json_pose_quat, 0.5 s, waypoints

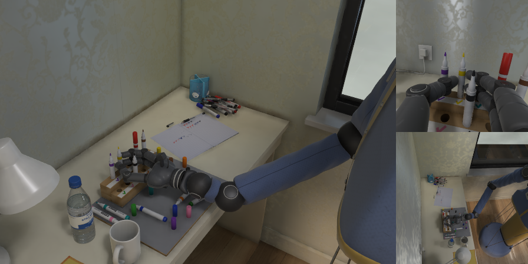R 835 -131 108, 100 9 -2, 9 -100 3, 12, tips 0 -19 176, 15 16 177, -15 16 178. Base. Camera 151 670 922, 39 -74 -56, -87 -48 3
{"arm": {"position": [0.835, -0.131, 0.108], "rotation": [0.020, -0.712, -0.040, -0.700], "gripper": 0.012, "thumb": [0.000, -0.019, 0.176], "index": [0.015, 0.016, 0.177], "middle": [-0.015, 0.016, 0.178]}, "base": [0.000, 0.000, 0.000]}

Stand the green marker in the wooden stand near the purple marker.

{"arm": {"position": [0.810, -0.137, 0.158], "rotation": [-0.084, -0.725, -0.269, -0.629], "gripper": 0.013, "thumb": [0.000, -0.018, 0.176], "index": [0.015, 0.017, 0.178], "middle": [-0.015, 0.017, 0.178]}}
